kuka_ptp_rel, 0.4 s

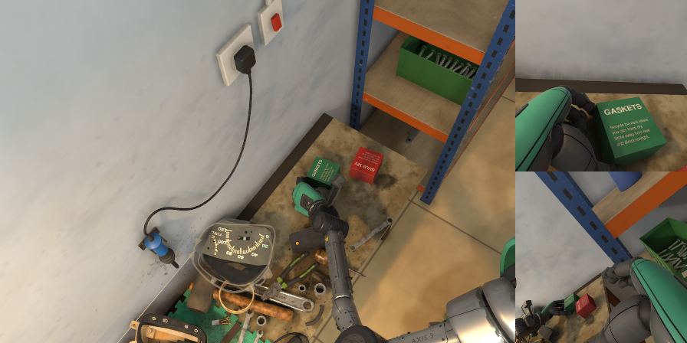R joints 27 17 -3 111 83 -68 23, 524 -51 254, -27 93 -25, 96 28 -1, 96, tips 15 -12 123, 21 106 124, 4 106 125, -13 107 122, -28 104 102. L joints 2 55 -4 92 17 -21 104, 559 461 17, 55 -43 -72, -56 -82 6, 43, tips 15 -6 125, 15 -85 125, 6 -44 67, -10 -40 59, -21 -40 54. Torso joints 75. Camera 7 550 1165, 47 5 -88, -12 -99 -12

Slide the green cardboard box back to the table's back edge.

L: PTP_REL {A1 2.83, A2 -15.37, A3 5.79, A4 4.58, A5 -17.47, A6 -16.80, A7 7.49}
L: GRIP(28.2)
L: SET_thumb({thumb_x 1.3, thumb_y -0.6, thumb_z 0.5})
L: SET_middle({middle_x 0.0, middle_y 0.0, middle_z -2.3})
L: SET_ring({ring_x 0.1, ring_y -0.4, ring_z -0.9})
L: SET_little({little_x -0.3, little_y -1.0, little_z -2.2})
